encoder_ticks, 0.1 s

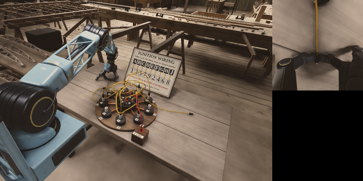R joints -12 76 14 50 -11 57 -87, 897 300 865, -5 8 -100, -33 94 9, 5, tips 0 -17 156, 30 113 167, 0 12 159, -30 113 166. Torso joints 645. Base. Camera -121 -454 1621, 75 35 -56, 46 -88 6
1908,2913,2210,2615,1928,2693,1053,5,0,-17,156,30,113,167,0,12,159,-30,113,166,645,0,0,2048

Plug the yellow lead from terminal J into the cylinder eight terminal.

1910,2898,2212,2626,1929,2696,1054,0,0,-3,148,30,105,172,0,-13,143,-30,105,171,646,0,0,2048
